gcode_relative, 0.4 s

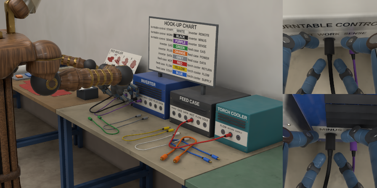R 859 217 80, 69 2 -72, -48 -73 -49, 47, tips 0 -42 179, 42 0 179, 0 25 179, -25 0 179. L 856 376 80, 69 -2 -72, 49 -72 49, 47, tips 0 42 179, 42 0 178, 0 -25 179, -25 0 179. Base. Camera -653 -1921 821, 58 77 -26, 80 -60 1

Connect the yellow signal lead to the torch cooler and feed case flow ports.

T1 G91 G1 X-25.1 Y-45.7 Z38.2 A0.6 B0.1 C-0.5 S47.5
T2 G91 G1 X-22.6 Y-39.0 Z37.3 A0.2 B0.3 C0.0 S47.7
